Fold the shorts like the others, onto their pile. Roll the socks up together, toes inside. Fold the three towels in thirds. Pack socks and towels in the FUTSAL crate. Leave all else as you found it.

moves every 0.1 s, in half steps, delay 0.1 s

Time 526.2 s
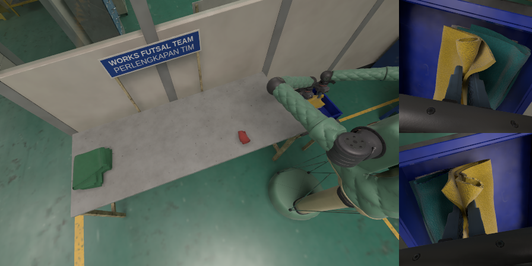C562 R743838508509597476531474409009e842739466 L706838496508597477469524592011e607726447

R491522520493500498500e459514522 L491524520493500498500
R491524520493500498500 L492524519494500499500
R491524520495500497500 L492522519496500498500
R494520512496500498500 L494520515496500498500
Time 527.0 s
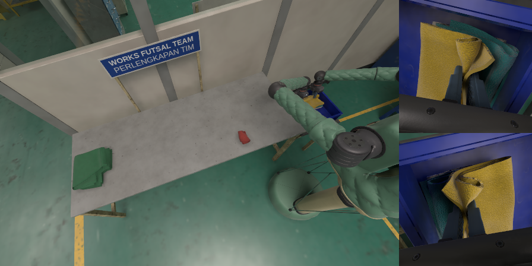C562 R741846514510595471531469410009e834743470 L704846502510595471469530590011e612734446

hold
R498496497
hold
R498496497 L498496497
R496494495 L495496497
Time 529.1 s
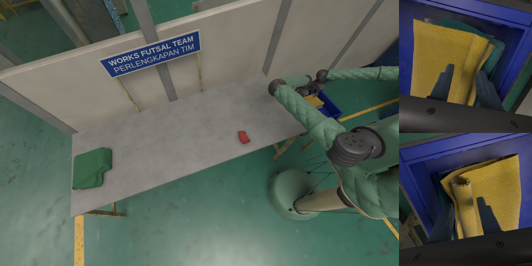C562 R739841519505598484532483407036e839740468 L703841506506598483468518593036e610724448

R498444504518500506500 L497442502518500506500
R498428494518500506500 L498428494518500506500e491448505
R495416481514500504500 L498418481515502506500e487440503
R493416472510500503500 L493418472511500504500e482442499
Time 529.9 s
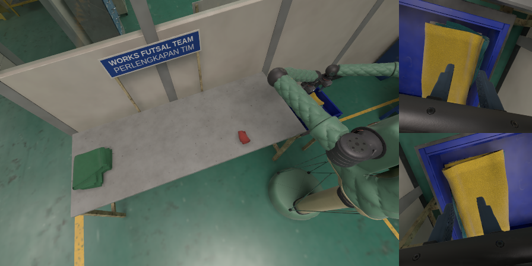C562 R738820516500600500532500405036e848731464 L701820503500600500467500594036e603706448

hold
hold
L501492494
R501494494
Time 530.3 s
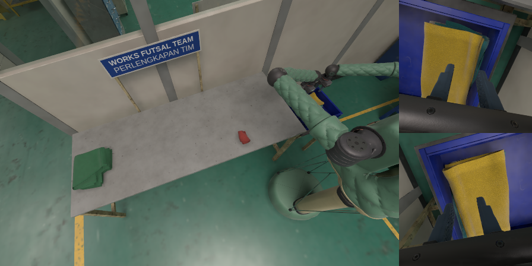C562 R738820516500600500532500405036e848731464 L702820504500600500467501594036e603706448

L499496496
hold
hold
hold
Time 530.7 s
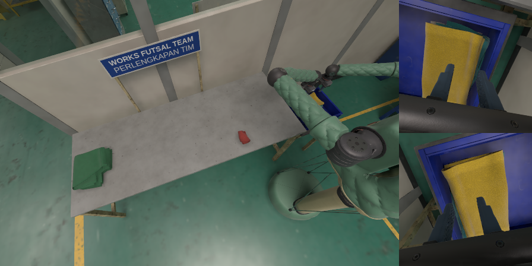C562 R738820516500600500532500405036e849731464 L702820503500600500467500594036e603706448

R503488498500500500540 L481490489500496500540
R510478497500502500540 L460484478500490500540
R517468496501502502540 L437478469502484499540e451486480
R522462495501502502540e513484494 L421474458502478499539
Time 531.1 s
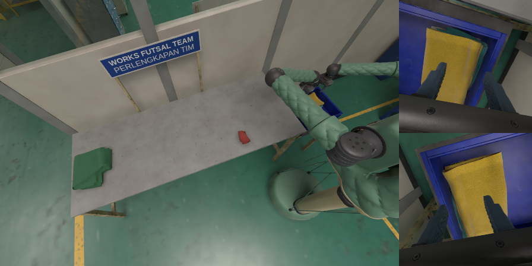C562 R740817516500600500531500405076e851729463 L695818500500600500461500592077e596703445

R525460496500502500534 L413472455500476500500
R525462496500504500500 L415474455500476500500
R526470494 L413484455498476501500
R527472496500502500500 L414488453498476501500e432492457
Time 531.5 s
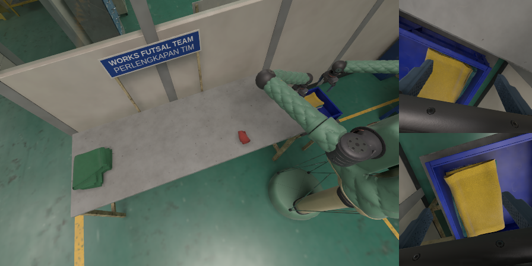C562 R746809515500600500529500404110e856725459 L676813491500600500445500584098e579697436

R527474496500502500500 L412492450500474500500e434490453
R526476494500504500500 L413494449500472500500e434492450
R525480493 L413496449500472500500
R526480494500502500500 L415496448498472501500
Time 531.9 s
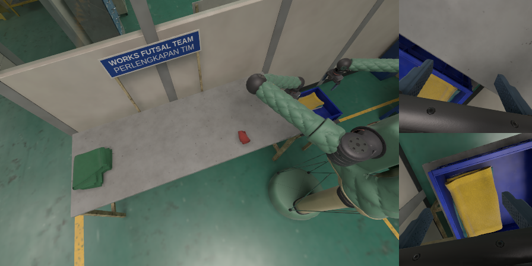C562 R752805514499600500528500404110e861721456 L658812481500600501430500571098e563694424

R529482495500502500500 L414496446498472501500e437500440
R528484493500502500500 L415496445500472500500e441494439
R527484492500504500500 L418496445500472500500
R526482494 L418496445500472500500
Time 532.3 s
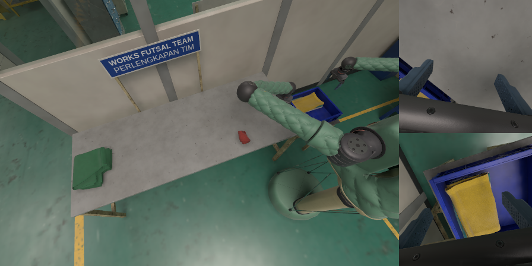C562 R758802514499600500526500403110e866719452 L640812470500600501417500555098e549692409

R528486493499502498500 L415498442500470500500
R528486493499502498500 L418496445500472500500e451502429
R528486493502504499500 L414498443498472501500e451494426
R528486493e510494490 L417498444498472501500e450516412
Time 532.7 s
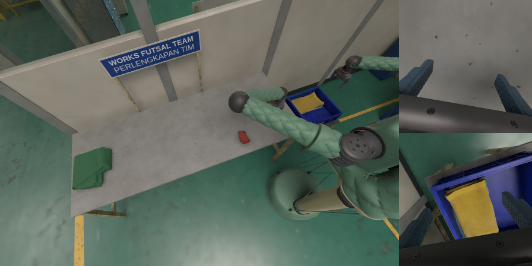C562 R764799512500600500524500403110e869716448 L623811458500600500407500536098e536692391

R529486492500502500500e502502496 L415498442500472500500e447538399
R528488490500502500500e510500490 L420502441500472500500
R528482493500504500500 L415496445500472500500
R529488492 L418498445500474500500
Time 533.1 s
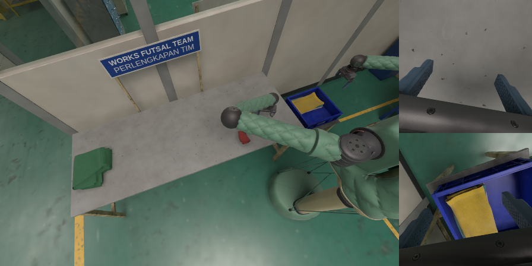C562 R770797511500600500522500402110e874714443 L605811447500600501401500517098e525696369

R529490492500504500500 L415504442498474501500
R528486493 L418504442500474500500e475522402
R528488493500502500500 L421504443500474500500e478528399
R529488492500504500500 L419506440500474500500
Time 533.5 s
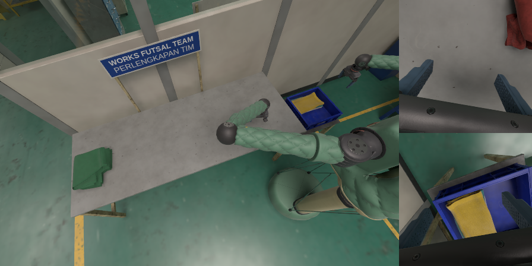C562 R776795510500600500520500402110e877711439 L588812435500600500400500497098e519700345

R531488491 L419508440500472500500
R531488491500504500500 L420510441500472500500
R534490491 L425522442500474500500
R534490491500504500500 L432532444498476501500
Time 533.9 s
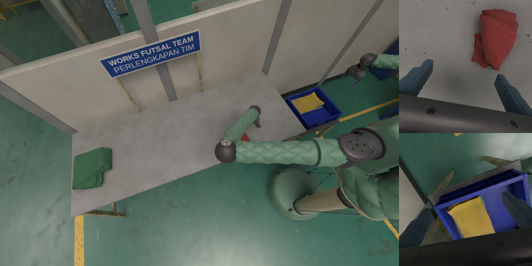C562 R783793508499600500517500401110e881709433 L571816423500600500403500477098e517702324

R528492490 L449534456498482501500
R519494492500502500500 L466530471501488502500
R509498495 L485518484
hold
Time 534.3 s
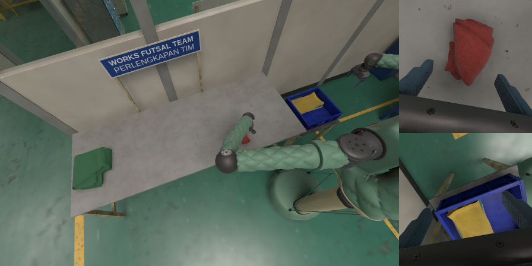C562 R787792507499600500515500401110e883707430 L563822416500600500405500468098e517704316

L500498500
R502498499
hold
hold
L502498499
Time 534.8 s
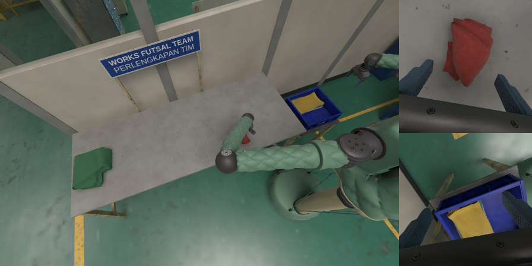C562 R787793507499600500515500401110e883707430 L563822416499600500405500468098e517704316

R502498499 L503500500
hold
L500498500
hold
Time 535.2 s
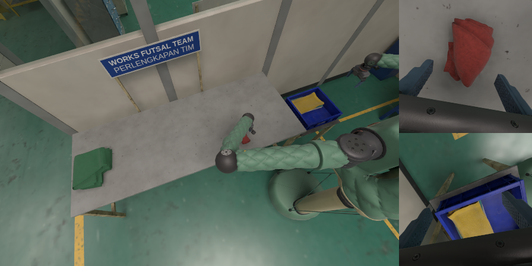C562 R787793508499600500515500401110e883707430 L563822417499600500405500468098e517704317

hold
Re496514508 L501508494e502514509
L499520493
L500534490499500498500
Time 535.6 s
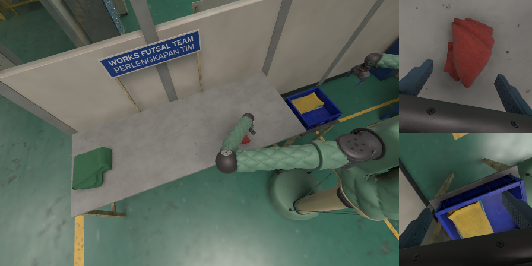C562 R787793507499600500515500401110e883709430 L563825416499600500405500468098e517706317

L498540491
L498550491
L501546494
L502538496
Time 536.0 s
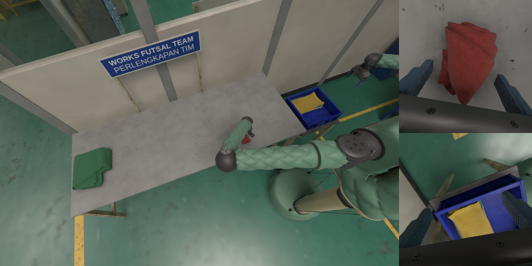C562 R787793508499600500515500401110e883708430 L563835415500600499405500468098e517709321

L502526496
L500512497
hold
hold
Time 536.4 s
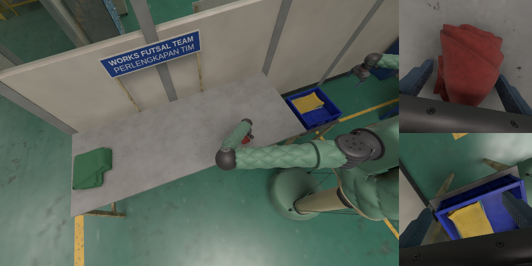C562 R787793507499600500515500401110e883708430 L563838415500600500405500468098e517710322

hold
L502498499500500500497
hold
hold
L499498498502500499497
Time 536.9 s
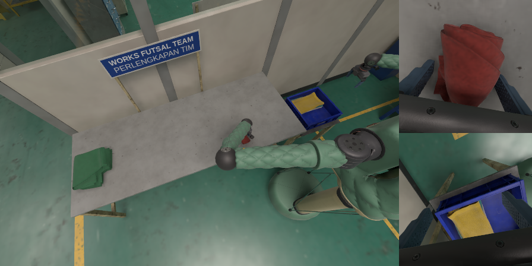C562 R787793508499600500515500401110e883708430 L563838415500600500405500468095e517710322

hold
L500498497500500500497
hold
L500498497500500500497
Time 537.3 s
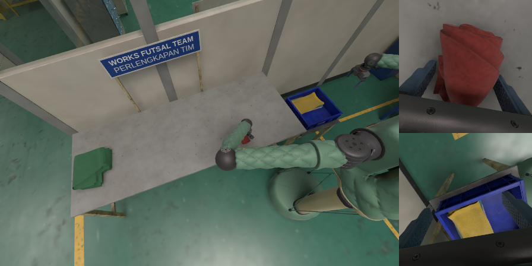C562 R787793507499600500515500401110e883708430 L563838415500600500405500468089e517710322

hold
L499498498500500500497
hold
L502498499500500500497
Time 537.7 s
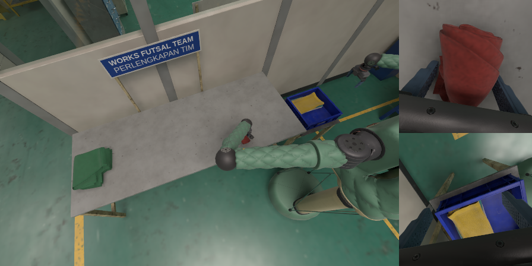C562 R787793508499600500515500401110e883708430 L563838415501600500405500468083e517710322

hold
L502498499500500500497
hold
L499498498500500500497
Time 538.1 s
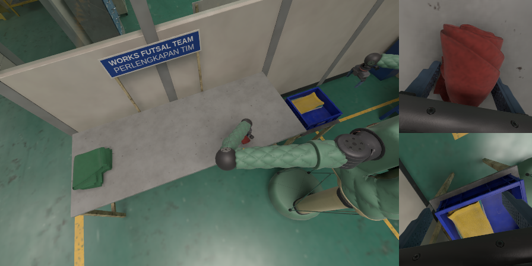C562 R787793508499600500515500401110e883708430 L563838415501600500405500468077e517710322

hold
L500496497501500502497
hold
L500498497500500500497
